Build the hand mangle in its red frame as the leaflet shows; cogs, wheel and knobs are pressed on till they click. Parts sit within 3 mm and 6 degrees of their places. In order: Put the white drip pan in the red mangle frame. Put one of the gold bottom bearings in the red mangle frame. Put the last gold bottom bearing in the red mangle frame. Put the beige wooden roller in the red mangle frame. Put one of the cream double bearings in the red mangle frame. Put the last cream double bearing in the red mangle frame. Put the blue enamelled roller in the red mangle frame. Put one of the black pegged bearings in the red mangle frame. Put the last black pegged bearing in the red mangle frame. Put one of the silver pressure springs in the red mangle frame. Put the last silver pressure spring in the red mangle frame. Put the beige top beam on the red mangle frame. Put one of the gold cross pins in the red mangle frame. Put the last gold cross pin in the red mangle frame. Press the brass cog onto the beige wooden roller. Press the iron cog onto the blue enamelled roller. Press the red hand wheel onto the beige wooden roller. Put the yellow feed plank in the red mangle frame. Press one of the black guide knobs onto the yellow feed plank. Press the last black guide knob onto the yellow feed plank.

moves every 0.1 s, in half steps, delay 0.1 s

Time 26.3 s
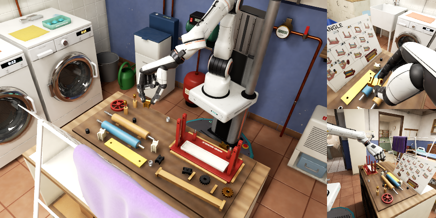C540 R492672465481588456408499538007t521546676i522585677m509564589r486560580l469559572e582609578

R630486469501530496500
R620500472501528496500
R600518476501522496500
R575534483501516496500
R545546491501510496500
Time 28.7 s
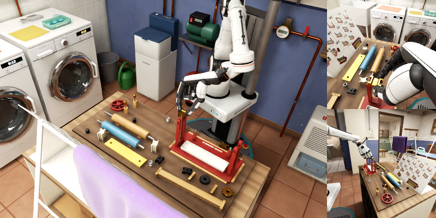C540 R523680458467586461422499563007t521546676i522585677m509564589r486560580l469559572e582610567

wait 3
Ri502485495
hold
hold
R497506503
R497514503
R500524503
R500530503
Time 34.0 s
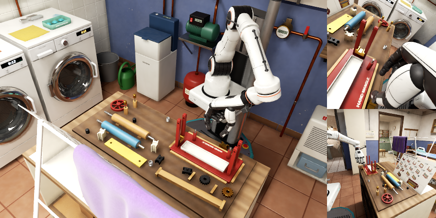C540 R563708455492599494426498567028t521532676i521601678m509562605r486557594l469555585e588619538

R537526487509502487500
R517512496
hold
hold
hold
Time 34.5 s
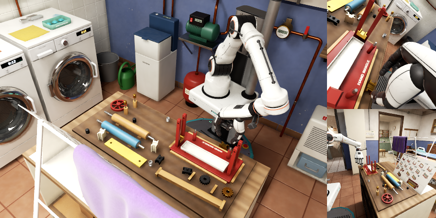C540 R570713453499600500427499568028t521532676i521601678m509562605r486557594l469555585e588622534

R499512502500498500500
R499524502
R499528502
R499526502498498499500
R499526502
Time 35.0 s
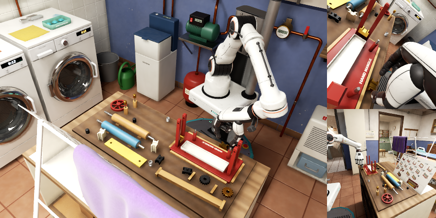C540 R570718453499600500426499567028t521532676i521601678m509562605r486557594l469555585e589623533

R499522502
R500520503
R499518502
R499512502
hold
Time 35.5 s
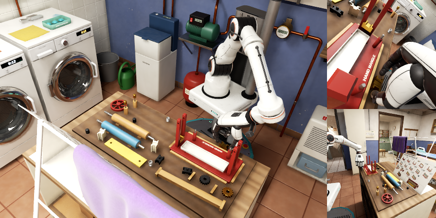C540 R570724453500600500426500567028t521532676i521601678m509562605r486557594l469555585e589624531

R500498503
hold
Rt501502500i500498500
Rt501507500i500492500
Rt500511500i500489500
Rt500510500i500489500
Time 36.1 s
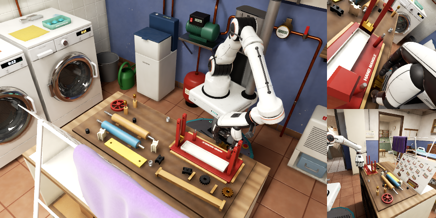C540 R570724453500600500425500567021t522537676i522596678m509562605r486557594l469555585e589624531

Rt500499500i500498499r500500499
Rt501503499i501495498m500500497r500500497l501501498
Rt501510497i502490497m500499495r500500496l501501496
Rt502515496i502488496m500500495r500500496
Rt501513497i501488497m500500495r500500496l501501496
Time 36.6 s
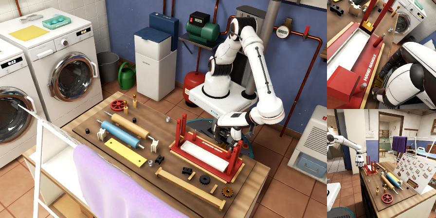C540 R570724453500600500425500567012t522542676i523589677m509561602r486557591l470556582e589624531

Rt501514497i501487497m500500495r500500496l501501497
Rm500500496r500501496l501501497
Ri502487496m500500496r500501496l500501497
Rm500500496r499501496l500500497
R500494503m500500496r499501496l500501497
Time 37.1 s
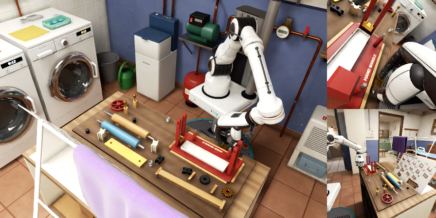C540 R570724453500600500425500567010t522543676i522588677m509562595r486558584l470558576e589624531

R497476503m500501496r499501497l500501497
R493452505
R474436512m500502498r500502498l500501498
R453432520500498500500
R428428531
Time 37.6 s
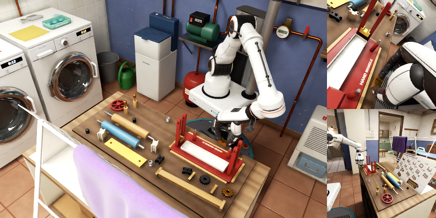C540 R566714454500600500425500566011t522543676i522588677m510564589r486560580l469559572e586620537

R411430539502498501500
R400438543502496501500
R395446544502496501500
R390458548502496501500
R389470549500496503500
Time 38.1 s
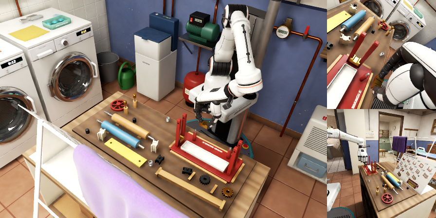C540 R541697465501600500423501564012t522543676i522588677m510564589r486560580l469560572e580614550

R390488548
R398508544502498504500
R412532537502498504500
R431552530500498503500
R452576522500498503500
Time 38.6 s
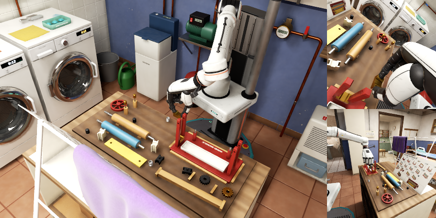C540 R515700476501600500421501562011t522543676i522587677m510564589r486560580l469560572e575613555

R466590518t500515496i502486496r499501499
R481584510
R492564506
R500534503
R502510501
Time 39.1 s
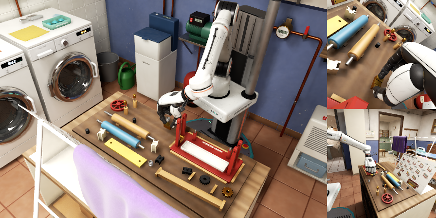C540 R508720479500600501421500561010t521544676i522587677m510564589r485561579l469560572e572615551

hold
hold
R500498503
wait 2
R503506503500502503500
R504514501499502507500
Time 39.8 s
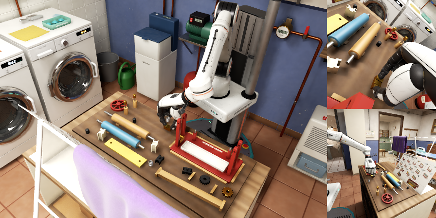C540 R508721479499600500421499561010t521544676i522587677m510564589r485561579l469560572e572615551

R503516503
R500510503
R500504503500502500500
hold
hold
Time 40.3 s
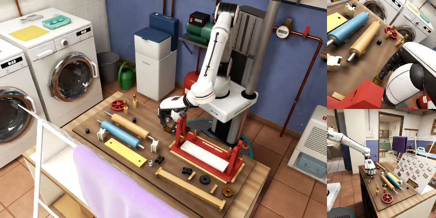C540 R509724479496600500422497562010t521544676i522587677m510564589r485561579l469560572e572615549

Rt502515496r500501500
Rt501508498i501492498m499500503r500499502l501499502
Rt501497500i500504500m499498509r500497509l501497507
Rt500489501i499512501m499499510r500498508l502495509
Rt500487501i499514501m500499506r500498510l501498509
Ri499510501m500500503r500499507
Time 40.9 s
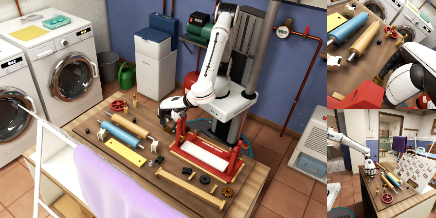C540 R509724479496600500422497562021t521537676i522596678m509563598r486558588l470555580e572615549

Rt500497500i500503500m500500503r500499504l500500502
Rm500500503l500500501
Rm500500503r500500501
Ri500499500m500500503
Rm500500503
hold
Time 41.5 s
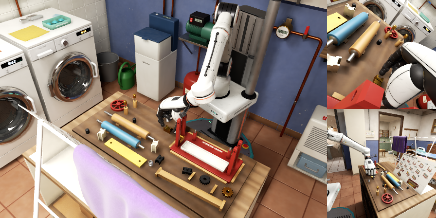C540 R509724479497600500422497562029t521532677i522602678m509562604r486557594l469556584e572615549

R500494503
R500470503500496500500
R499446502500490500500
R497444503496474502500
R498460506496456502500
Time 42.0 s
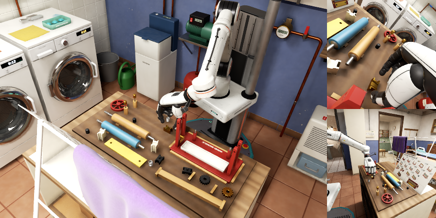C540 R508715478496600499416497554029t521532677i522602678m509562605r486557594l469556584e575613556

R498472509496446502500
R496482507493444502500
R496490507492444501500
R498492506493444499500
R498494506493444499500
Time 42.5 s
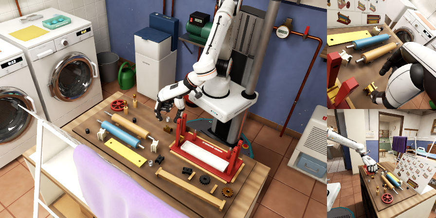C540 R508711479499600493400499505029t521532677i522602678m509562605r486557594l469556584e581609575

R495498506493444499500
R495500506493446499500
R495502506494448498500
R498502506494456498500
R496502505494464498500
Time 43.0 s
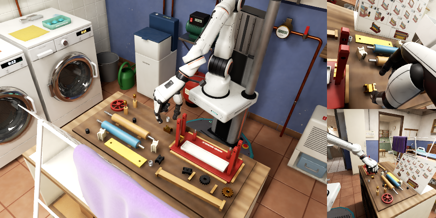C540 R507711480505599490410501457029t521532677i522602678m509562605r486557594l469556584e586609584

R496502505494468498500
R495504503494470498500
R496504502494470498500
R496506502497470497500
R496506502497470497500
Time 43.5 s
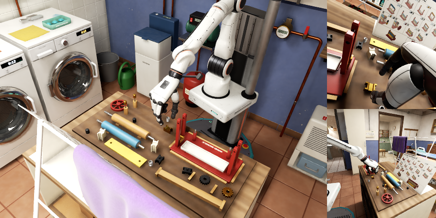C540 R506713480510599489426501433029t521532677i522602678m509562605r486557594l469556584e586609583

R496506502497470495500
R496506502495472496500
R499504502497484497500
hold
hold
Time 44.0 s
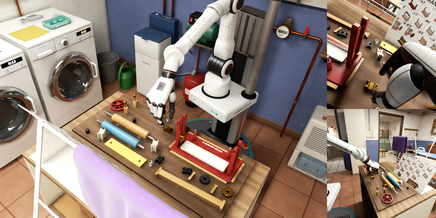C540 R506714481514598490440501420029t521532677i522602678m509562605r486557594l469556584e583609580

hold
hold
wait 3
R500510500t500504500i500496500
R500522500500502500500t500505500i500495500
R500526503t500505500i500494500
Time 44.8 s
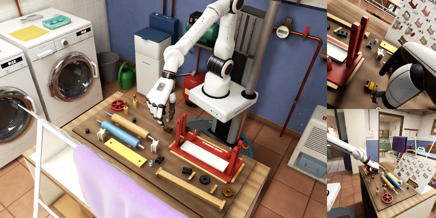C540 R506716480515598490439501421024t521535677i522599678m509562605r486557594l469556584e582609579

R500524503499502502500t500502499i500497499r500500499
R500526503t500507498i500492498m500500498r500501497l501500498
R502526501t500501500i500498500m500500501r500501500l501500500
R500524500t500506499i500493499m500500498r500500498l501500499
R499522502t501510498i501489497m500500495r500500496l501500496
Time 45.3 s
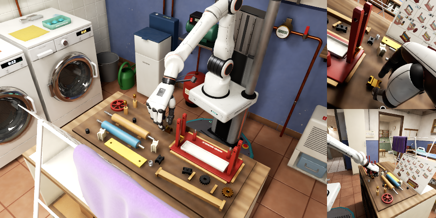C540 R506723480514598489438500421015t522541676i522592677m509562604r486557593l470556584e580609577

R500512503t500497501i499503501m500500501r500500501l500500501
hold
Rt499492502i499509502r500500503
Rt500497500i500502500r500500501
Rt500503500i500496500
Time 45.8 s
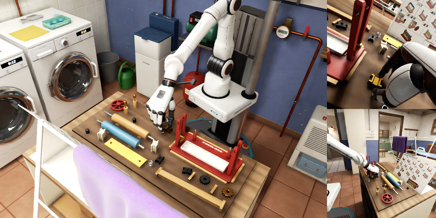C540 R506725481514598489438500421020t521537677i522596678m509562605r486557594l470556584e579609576

Rt500510500i500490500
Rt500502500i500498500
Rt501508499i501492498m500500498r500500498l500500498
Rt500503500i501495500m499500500r500500501l501500500
Ri500499500m500500501r500500501
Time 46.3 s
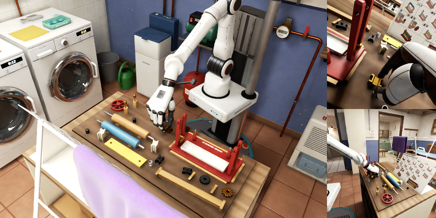C540 R506725481514598489438500421008t522545676i522587678m509562604r486557593l470556584e579609576

Rt500502499i500497499m500500501r500500501
Rt501509497i501491497m500500496r500500496l500500497
Rt501515495i502485495
Rm500500495r500500496l501501496
Rt501516496i502484495m500500495r500500496l501501496
Rr500500496
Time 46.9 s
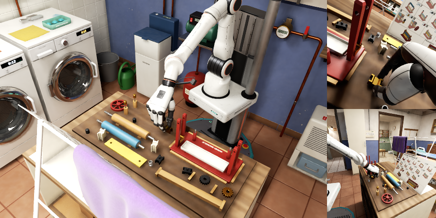C540 R506725481514598489438500421006t522547676i522585678m509562600r486557589l470556580e579609576

Rm500500496r500501496l500501497
Rm500500496r500501496l500501497
hold
R500494500m500500496r499501496l500501497
R500472500
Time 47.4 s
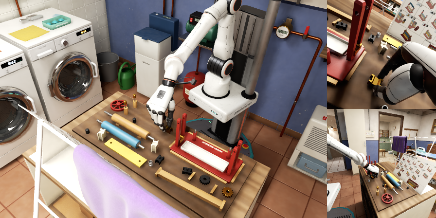C540 R506725481514598489438500421006t522547676i522585678m509563594r486558583l470558575e579609576

R501442498m500501496r500501497l500501498
R507412495500496500500r500502498l500501498
R511390491500492500500
R517382483501486498500
R526378473501480498500
